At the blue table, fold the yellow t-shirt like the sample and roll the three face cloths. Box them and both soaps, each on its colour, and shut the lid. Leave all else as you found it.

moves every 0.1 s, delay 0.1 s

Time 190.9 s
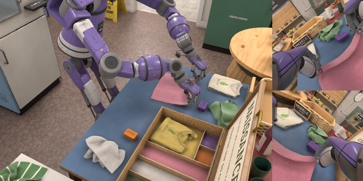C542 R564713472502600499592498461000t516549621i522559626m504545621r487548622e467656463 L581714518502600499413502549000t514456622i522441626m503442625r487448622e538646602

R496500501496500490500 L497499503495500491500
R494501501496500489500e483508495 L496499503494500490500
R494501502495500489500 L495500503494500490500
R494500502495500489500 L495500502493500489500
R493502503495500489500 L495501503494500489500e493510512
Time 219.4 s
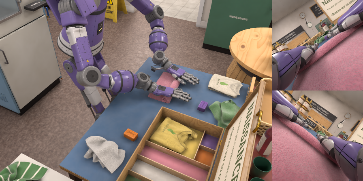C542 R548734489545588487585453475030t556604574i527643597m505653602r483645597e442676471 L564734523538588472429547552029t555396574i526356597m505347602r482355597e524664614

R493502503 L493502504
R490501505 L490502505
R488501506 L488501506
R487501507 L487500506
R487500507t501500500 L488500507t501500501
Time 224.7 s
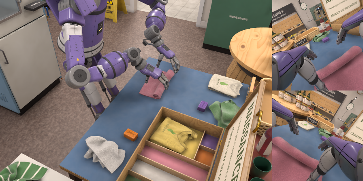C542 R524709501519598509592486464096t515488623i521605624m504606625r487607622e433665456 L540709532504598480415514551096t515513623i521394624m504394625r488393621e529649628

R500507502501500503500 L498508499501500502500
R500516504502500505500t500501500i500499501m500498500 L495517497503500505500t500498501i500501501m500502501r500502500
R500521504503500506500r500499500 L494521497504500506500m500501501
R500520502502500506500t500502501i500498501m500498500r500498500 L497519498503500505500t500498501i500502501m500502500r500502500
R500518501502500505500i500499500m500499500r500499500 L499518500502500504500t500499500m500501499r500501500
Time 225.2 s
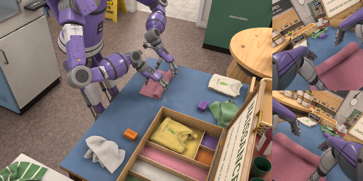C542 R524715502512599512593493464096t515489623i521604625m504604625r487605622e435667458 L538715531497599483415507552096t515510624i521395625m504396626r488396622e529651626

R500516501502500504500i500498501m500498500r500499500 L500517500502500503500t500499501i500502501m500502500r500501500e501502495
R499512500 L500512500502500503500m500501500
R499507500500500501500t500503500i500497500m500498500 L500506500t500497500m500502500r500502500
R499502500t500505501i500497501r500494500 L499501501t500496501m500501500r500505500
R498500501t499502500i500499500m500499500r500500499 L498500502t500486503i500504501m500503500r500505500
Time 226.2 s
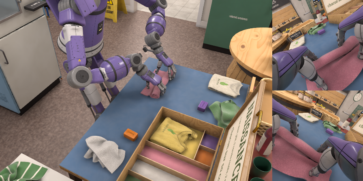C542 R522721503510599513593495464044t517526626i520578629m504591625r488595622e434668459 L536721532496599484415505552084t516503625i521403627m504404625r488403621e528653625

R496499502497500493500t502525491i500488496m500488499r500496500 L497499502496500494500t499499499i500504498m500504500r500504500
R497497502497500493500t500504496i500496497m500494499 L496499502496500494500t499498499
R497497502497500493500t498491501i500497498m500491500r500486500 L496499502496500494500t499497499i500503500m500504500r500503500
R496498501498500493500t497476504i500505499m500496500r500486500 L496499503496500494500t500495500i500503500r500503500
R496498501498500494500t498480504i501503500m500494501r500485500 L497499503496500494500t500490501i500507501m500503500r500505500
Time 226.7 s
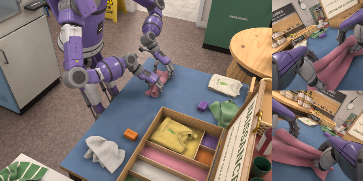C542 R521720503522597508592482465027t516532623i520571625m504576625r488582622e429669460 L535719533506597478416517551076t515500624i521409625m504409625r488408621e525656628

R496498501497500494500t499481502i501508500m500502500r500497500 L497499502496500493500t501471499i500517500m500508499r500507500
R496498502497500493500t500494500i500501500m500499500r500498500 L497499502496500493500t502456493i499525497m500513498r500506500
R496499502497500493500t500493500i500506500m500505500r500505500 L496500502496500494500t503459489i499525495m500516498r500508500
R497499502498500494500t500499500i500501500m500501500r500501500 L496499502496500494500i500519495m500516498r500509500
R496500502498500495500t500493500i500506500m500507500r500506500 L496499502497500495500t500495498i500507499m500508500r500506500
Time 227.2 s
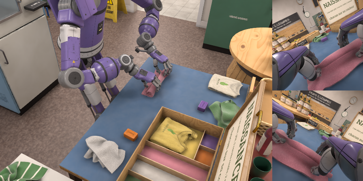C542 R519718504533594504589470466048t515515624i521579625m504578625r488579622e423671462 L533719534517594472418529550011t517457618i520434623m504428623r488420621e521658631

R496500502498500496500t500498500i500501500m500501500r500501500 L497499502497500496500t499509503i500501501m500502501r500505500
R496500502498500496500t500495500i500502500m500503500r500503500 L497500502497500496500t498525505i500489502m500492502r500499500e498502501
R497500502499500495500t500498500i500499500m500499500r500499500 L497500502497500496500t498518505i501494502m500498502r500505500
R497501501499500495500 L497500501498500496500t499517503i501491501m500495501r500499500
R497501501498500496500t500501500i500498500m500498500 L497500502498500496500t499505501i500499500m500501500r500501500
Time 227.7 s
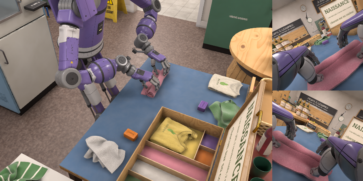C542 R518718505540592502587463467053t515513624i521581625m504581625r488581622e420672463 L532718535523592467420537548037t515478624i521427626m504426625r488425621e520659632

R496502501498500496500t500503500m500499500r500494500 L497501502498500496500t500505500i500496500m500496500r500496500
R496502502498500496500t500514498i500492499m500496499 L497501502498500496500t500501500i500500499m500499500r499500500
R497502501498500496500t502530493i499483497m500491498r500495500 L497501501497500497500i500499500
R498501501498500496500t504542484i499475493m500485496r500496500e497500501 L497501502497500497500t500499500i500502500m500502500
R497501501499500496500t503531487i499480494m500487497r500494500 L498501502498500496500t500493499i500503500r500506500
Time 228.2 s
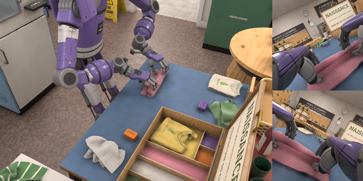C542 R516718505547588498584455468011t517541619i520565623m504570623r488574622e417673464 L530718536529588463423544546041t515480624i521424625m504424625r487424622e517661633

R497500501499500496500t502514495i500487497m500492499r500493500 L497502502498500496500t501484497i500509499m500505499
R497501501498500496500t501507498i500491499m500496500r500496500 L497502502498500496500t502472492i499516497m500509498r500505500
R497501501498500496500t499495502i501497500m500499501r500499500 L497501502497500496500t503467487i499520494m500512496r500504500
R497501501498500495500t498484504i501504501m500502501r500502499 L497500502497500496500t502478491m500510497r500505500
R497501501498500494500t498485504i500503501m500501501r500500499 L497501502497500495500t501492498i500509498m500505500r500506500
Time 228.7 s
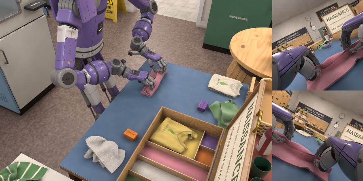C542 R515719506552585496580449469013t517538621i521565624m504567624r488569622e415673465 L529719536535585460426551545006t516456619i520436623m504434623r487431622e515663634

R497501501498500494500t498487503i500503501 L497501502497500494500t500498500i500506499m500503500
R496501502498500494500t499497502i500500501 L497502501496500494500t500501501i500506499m500502500r500504500
R496502502497500494500t500503500i500498500r500495500 L497501501496500495500t499503502i500505499m500502500r500504500
R496503502497500494500t501517496i500490498m500496499r500494500 L497501502497500495500t499504502i500503500
Rt503527490i499484495m501491498 L497501502498500496500t499504502i500501501m500501501
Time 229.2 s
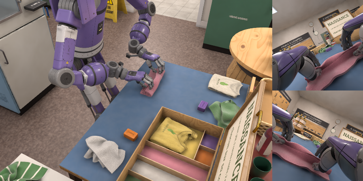C542 R513719506562578492574438472018t515533623i521565625m504567625r488565621e411675468 L528719537543578455432561541010t516461622i520437624m504436624r487439622e512665635

R499501500t502521492i499488496r500497500 Lt499504501
Rt502511496i500493498m500496499r500497500 Lr500502500
Rt501505499i500495499m500498500r500497500 Lt500502501m500501500
Rt501502500i500497500r500497500
Rt500502500m500498500r500497500
Rt500501500i500497500 Lr500501500
Rt500501500r500498500 Li501500500
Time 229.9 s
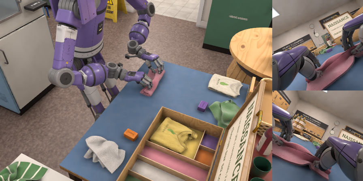C542 R513719506563577492573437472013t515535624i521562626m504563625r487560622e411675469 L528719537545577454433563541014t516466624i521437625m504437625r487441622e511666634

Rt500501500i500498499r500498500
R501500500500500501500t500501500m500499500 L501500500501500501500t499501500
R502500499502500505500t500498500i500501500m500501500r500502500 L503500498503500505500t499503500i500498500m500499500r500498500
R504499498504500508500t500495500i500502500m500502500r500506500 L505499497505500508500t499505500i500497500m500498500r500494500
R505499498504500510500t500490500i500507500m500507500r500510499 L506499497506500510500t500509500i500493500m500493500r501490500e511492498
R505499498504500510500t499494500i500503500m500503500r500506500 L505499497506500510500t500505500i500497500m500497500r501494500e511492497
R504499498504500510500t499490500i500507500m500506500r500508500 L504499497505500509500t500510500i500494500m500494500r500492500e510493497
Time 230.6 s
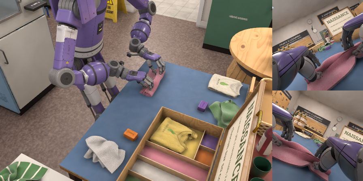C542 R514719506556583495578446470021t516530624i521566625m504566625r487565622e413674467 L529719537537583459428554544022t515471624i521434625m504434625r487435622e514664634

R504499499503500509500t499492501i500503500m500503500r500504500 L503500498505500507500t500508501i500497500m500497500r500496500
R503500499503500507500t500488501i500506500m500506500r500506500 L503500498504500506500t500511501i500494500m500494500r500494500
R503500499502500505500t500490501i500503500m500503500r500503500 L503500498503500504500i500497500m500497500
R503501499502500504500t500488500i500505500m500505500r500505500 L503500498502500504500t499512500i500495500m500495500r500495500
R503501499502500504500i500503500m500503500r500503500 L502500498502500504500t499511500i500497500m500497500
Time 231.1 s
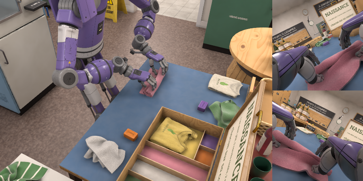C542 R516719505543590500585459467038t515521624i521573625m504574625r487574622e417673464 L531719536526590466422541547037t516479624i521426625m504426625r488426622e518661633

R503501499502500504500t500487500i500505500m500505500r500505500 L503501498502500504500t499513500i500495500m500495500r500495500
R503500499501500504500t500488500 L503501498502500503500t499511500
R504500498501500503500t499487500i500505500m500504500r500505500 L504500498502500503500t500513500i500496500m500496500r500496500
R505499498501500502500t499489500m500503500 L504499498502500502500i500497500m500497500r500497500
R505497498501500502500t499489499i500504500m500504500r500504500 L505497498502500501500t500512499i500496500m500496500r500496500
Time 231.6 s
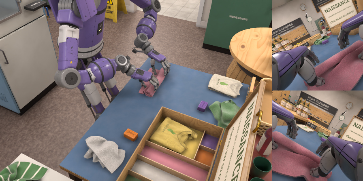C542 R517718505537593503588466466056t515509624i521581625m504580625r487581622e421672463 L532718535520593469419533549056t515491624i521420625m504420625r488419622e520659632

R505495498t499490499i500504500m500504500r500504500 L505495497501500501500t499510499i500496500m500496500r500496500
R506494497500500502500i500504500m500504500r500504500 L505494497501500502500i500496500m500496500r500496500
R507493497501500503500t500503501i500502500m500502500r500502500 L506493497502500503500t500497501i500498500m500498500r500498500
R508493496503500507500t501509501i500495500m500497500r500495500e516493492 L507493497504500507500t500491501i500505500m500503500r500505500
R507493496505500511500t501502501i500499500m500499500r500496500e520491490 L507494496506500510500t500498501i500501500m500501500r500504500
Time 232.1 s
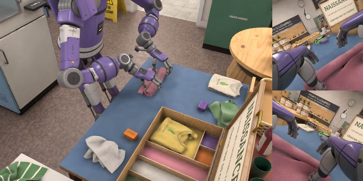C542 R520716504533594504589470466071t514500624i521586625m504585625r487586622e424671462 L534716534517594472418529550071t515500624i521415625m504415625r488414622e522657631

R507493496505500514500t500505500r500501500e523490491 L508493496508500512500t500496500r500500499
R507493497506500515500t500506500i500497500m500499500r500499500e523491493 L507493496508500513500t501494500i500503500m500501500r500501500
R507493497506500514500t500501500i500499500m500499500e523491494 L507492496508500513500t501500500i499500500m501500500r500498500
R506495497505500512500t500502500i500501500m500500501r500501500 L505495497507500511500t500497500i500499500r500499500
R503496498503500507500i500502500m500501500r500502500 L503496498504500507500i500498500
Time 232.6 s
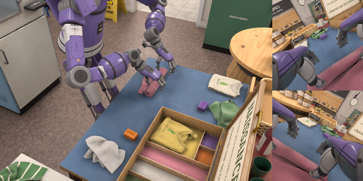C542 R523713502511599513593495464059t515508624i521582625m504583625r487582622e435667458 L537713532496599484415505552059t515492624i521418625m504417625r488417622e529651627

Rt500502500
Lm499500500
hold
R498501500499500499500t500501500i500499500r500498500
R491501501498500496500t500510500i500495500m500497500
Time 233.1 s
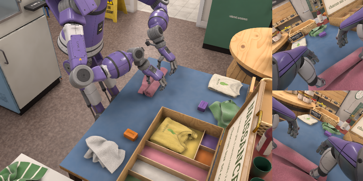C542 R523712502505599515593501464060t515509624i521583625m504584625r487584622e437665457 L538712532490599487414498552059t515490624i521417625m504416625r488416622e531649625

R484501502497500494500t500503500i500497500r500497500
R481501503497500492500t500508500i500495500m500497500r500497500
R482501503497500492500t500499500i500499500m500499500r500499500
R484502502497500492500t500501500i500499500m500499500r500497500
R486502501497500492500t501513498i500492499m500495499r500495500
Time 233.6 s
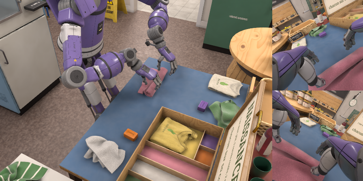C542 R516712503516598510593488464049t515516625i521578625m504581625r487580622e426666457 L538712532490599487414498552059t515490624i521417625m504416625r488416622e531649625

R488503501497500492500t500503500i500497500m500497500r500497500
R490503502497500492500t499502500i500496500m500495500r500495500
R493504502497500492500m500496501
R495505501497500493500t500504500i500498500m500499500
R497508500497500494500t501513498i500493499m500498499
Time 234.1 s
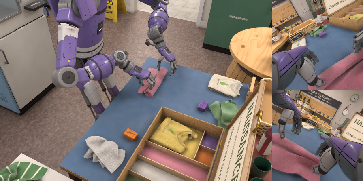C542 R511713503529595506590475465038t515521624i521573625m504575625r487574622e418667458 L538712532490599487414498552059t515490624i521417625m504416625r488416622e531649625

R499511500498500495500t500499500i500500501m500498500e495503504
R499514501498500496500i500502500e497503505
R499514501499500497500t499491501i500506500m500501500r500502500
R499508501m500502500
R499504500t500496500i500503500m500503500r500503500
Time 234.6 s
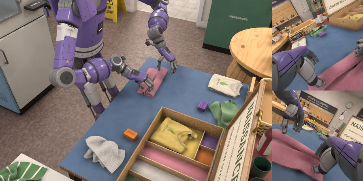C542 R510719503537593502588466466037t515522624i521574625m504573625r487574622e415669461 L538712532490599487414498552059t515490624i521417625m504416625r488416622e531649625

R499502500500500502500t500494500i500503500m500503500r500503500
R498501501501500503500t500492500m500503500r500503500
R498501501501500503500t500489500i500503500m500504500r500503500
R497501501501500503500t500490500i500503500r500503500
R497501502501500503500t500489500i500504500m500504500r500504500
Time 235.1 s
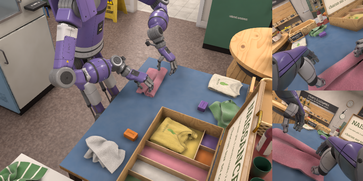C542 R510719504535594503589468466046t515517624i521578625m504578625r487579622e415669460 L538712532490599487414498552059t515490624i521417625m504416625r488416622e531649625

R496502502501500503500t500489500
R496502502501500503500t500488500i500504500m500504500r500504500
R496502502501500503500t499489500
R497502502501500503500t499488500i500504500m500504500r500504500
R497502501t499488500i500504500m500504500r500504500
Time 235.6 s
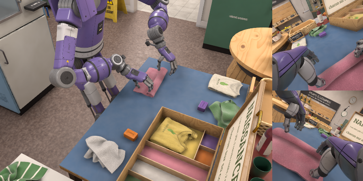C542 R508719505531595505590473465059t516509624i521583625m504584625r487584622e416668460 L538712532490599487414498552059t515490624i521417625m504416625r488416622e531649625

R497502501501500502500t499488500i500504500r500504500
R497502501501500503500t499488499i500504500m500504500r500504500
R498503501501500503500i500503500r500503500
R499501500501500503500t498493499i500501500m500501500r500501500
R500496499501500504500t499500500i500497500m500498500r500497500
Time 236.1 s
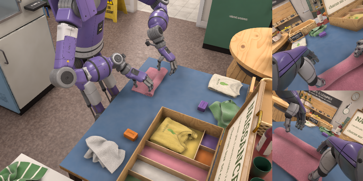C542 R507719505526596507591478465075t515500624i521589625m504589625r487590622e417668459 L538712532490599487414498552059t515490624i521417625m504416625r488416622e531649625

R502490498501500505500t500516501i500490500m500495500r500493500
R505483497502500506500t502533498i499483499m500491499
R506482498502500506500t500502500i500503500m500502500r500499500
R504488499t500490499m500504500r500505500
Rt499486500
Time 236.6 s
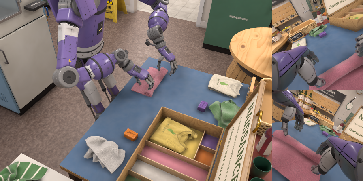C542 R509713504517598510592487464054t515515625i521582625m504585625r487584622e422666457 L538712532490599487414498552059t515490624i521417625m504416625r488416622e531649625

hold
hold
hold
R505500500501500502500t500502500i500498500m500499500r500498500 L499500500500500501500t500497500i500502500m500501500r500501500
R509500499501500503500t500504500i500496500m500497500 L499500501501500501500t500490500i500506500m500503500r500503500
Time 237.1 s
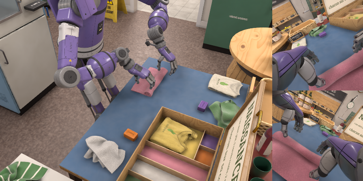C542 R509712505516598510593489464066t515506624i521587625m504587625r487588622e422666457 L538712532490599487414498552058t515490624i521417625m504416625r488416622e531649625

R512500499502500504500t500506500m500499500r500496500 L499500501501500502500t500498500i500501500m500501500
R511500500502500504500t501516499i500491500m500495500r500495500 L498500501501500502500t501488498i500507499m500505499r500503500
R510500499502500504500t500502500i500498500m500496500 L498500501501500502500t500501500i500501500m500503500
R510500499502500504500t500510499i500493500m500495500r500496500 L499500501502500502500t500501500i500501500r500502500
R509500499502500504500t499496500i500500501 L499500501m500501501r500502500
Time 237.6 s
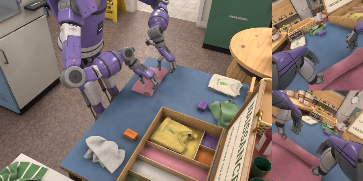C542 R514712504510599513593496464050t515516624i521580625m504582625r487582622e428667457 L537712532487598489415495552045t516482624i521423625m504421625r488420622e531648625

R509499500502500504500t500499500i500498500r500498500 L499500501501500502500t499500500i500502500m500502500r500503500
R508500499501500504500m500497501r500498500 L499501501501500502500t500496500m500501500
R507500500501500504500t500502500i500497499m500498500r500497500 L500501500501500502500t501487498i500507499m500503499r500503500
R507500500502500504500t500503500m500499500r500497500 L499501500501500502500t500498500i500501500m500501500
R506500499502500504500t501513498i500492499m500497499r500496500 L499500500501500502500t500490498i500507499m500505499r500503500
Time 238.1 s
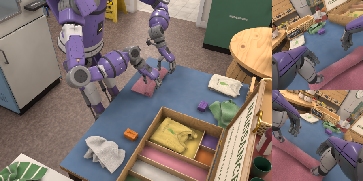C542 R518712504502599516593504464045t515517624i521576625m504578625r487578622e435667458 L536712533483598491415490551035t516476623i521427625m504424625r488424622e532648624

R505500499502500504500t500502500i500498500m500496500 L500500500501500502500t499504501i500500501m500501501
R505500499502500504500t500510499i500495500m500496500r500496500 L500501500501500502500t500498500i500501500m500501500r500503500
R504500500502500504500t499498501i500500501m500499500 L500501500502500502500t501489498i500506499m500504499
R503501499502500505500t500499500m500499500r500497500 L500501501502500502500t500501500i500501500m500501500r500502500
R503502499502500507500t500506499i500496499m500496499 L501502500503500504500t500498500i500503500m500502500
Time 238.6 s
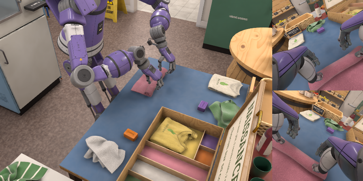C542 R520712504495598519593512464033t515525624i521571625m504574625r487573622e438666458 L536712533480598493415486551024t516469623i521432624m504428624r488428622e532648624

R503504499503500509500t500498501i500500499m500498501 L501505500504500507500t499509502i500496501m500500501
R502508499504500511500i500501500 L502509498506500510500
R503512498505500513500i500503501r500501500 L502512498507500512500r500499500
R503514499506500514500 L502513498508500513500
R503513499506500513500t500500499i500499500m500498499r500499500 L502513499508500512500t500499500i500501500m500502500r500501500
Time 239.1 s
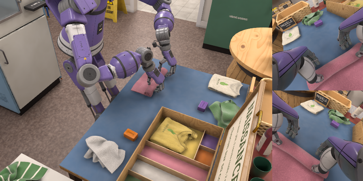C542 R521716504477594525589531466035t515522625i521572625m504572626r487572622e444666460 L536716533465594502419469549034t515478625i521428625m504428625r488428622e534647619

R501509500504500510500t500501500e513497502 L502509499506500509500
R501504499502500506500t500503500i500497500m500497500r500497500 L501504500504500506500t500497500i500503500m500503500r500503500
R500502500501500503500t500505500m500499500r500495500 L501502500t501493498i500504499m500502499r500506500
R500502500501500502500t501516496i500492498m500496499r500495500 L500502500501500501500t500497500i500502500m500502500r500502500
R500502500501500502500t500501500i500499500m500499500r500498500 L500502500501500501500t501494499i500503500m500502500r500505500
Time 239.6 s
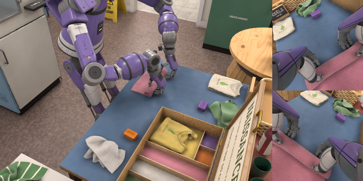C542 R521719504465588530584545468028t515527624i521569625m504569625r487568622e450665461 L536719533454588509423455546026t515473624i521432625m504431625r488433622e535647614

Rt501512497i500493499m500496499r500496500 L500501500501500502500t502481494i500510497m500505498e502497498
R499501500501500501500t503525490i499485495m500492497 L500501501t503467486i499519493m501510496r500504500
R499501500501500502500t505537481i499477491m500487496r500496500 L499501501501500501500t502476490i499514495m501508497r500503500
R499501500i499481492m500489496r500497500 L499501501501500501500i499511497m500506499
R499501500500500502500t504527485i500481492r500497500 L499501500501500502500t502483492i500513496m500506498r500502500
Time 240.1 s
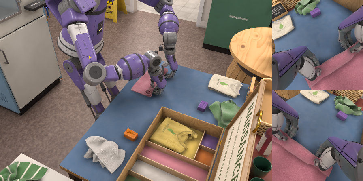C542 R521720504462587532582548469003t516543620i520561623m504561623r487562622e451665462 L536720533451587511425452545004t517458620i520440623m504437623r488438622e536647613

Rt504528485i500479492m501491497r500497500 L499501501t503478489i500516494m500508497r500503500
R498501500500500502500t504528484m501490497r500497500 L499501501501500501500t503473486i499519493m500510497r500503500
Rt503527485r500497499 L499501501501500501500t503471484i499520492m500511496
Rt502524488i497480493r500497499 Lm501511496r500503500
Rt501519491i498483494m500492497r500497500 Lt503475488i500518493m501510497
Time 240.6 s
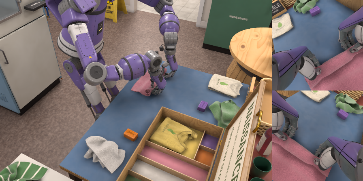C542 R520720504460586532581550468003t518543621i522561624m504560624r487559622e452665462 L536720533449585511426450545002t517457621i521441624m504439624r488441622e536647612

Rt500515494i499486495m500494498r500497500 Lt501480491i498515495m501509498r500503500
Rt500510497i500489497m500495499 Lt500485494i498512496m500508498
Rt499508498i499490497m500496499 Lt500487495i498512496r500502500
Rt499504499i499492498r500498500 Lt499491497i499509497m500506498r500502500
Rt499502499i499494498m500497499 Lt499495499i499506499m500504499
Rt498500500i499495499m500498500 Lt499497500i499505499m500503499
Rt498500501i500496499 Lt499499500i499504499
Rt498499500i500497499 Lt499499500i500503499r500501500
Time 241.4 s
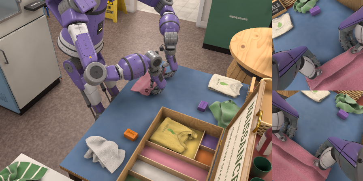C542 R520720504460586532581550469006t517539623i521560626m504559625r487555622e452665462 L535720533449585512426450545005t517461623i521441625m504441626r488446622e536647612

Rt498500500 Lt499500500
R500500500500500499500t499500500r500499500 Li500502499
R500499500499500497500t499500501i500498500 L500499500498500498500t499500500m500501500
R500497499498500495500 L500497501497500495500i500501500
R500495499497500492500t499500500i500499500 L500494501495500492500t499500500
R501493499496500490500i500498500r500499500 L500493501494500491500
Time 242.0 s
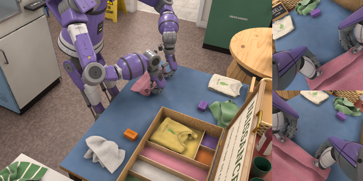C542 R520719504464588530583545468007t516536625i521559626m504559625r487554622e450665461 L536719534453588509424455546006t517463624i521442625m504441626r488447622e536647614

R501493499496500489500 L500493500494500490500r500501500
R501494499496500489500 L500494500494500489500
R500495499495500488500 L500495500493500489500t499500500
R501494500495500488500 L500495501493500489500
R501495500495500488500t499501500 L500495500493500490500
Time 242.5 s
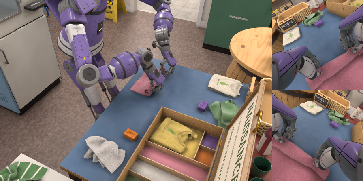C542 R521716503485596522591522465007t516536624i521558626m504558625r487553622e443666459 L537716533473596498417478550006t516464624i521442625m504442625r488447622e533648621

R501496500495500488500 L500496499493500490500
R501497499496500489500 L501496499493500490500e495502509
R501496499496500488500 L501496500493500489500e495503509
R501497499495500488500m500499500r500499500 L501497500493500489500
R500498500495500488500 L501499500494500489500
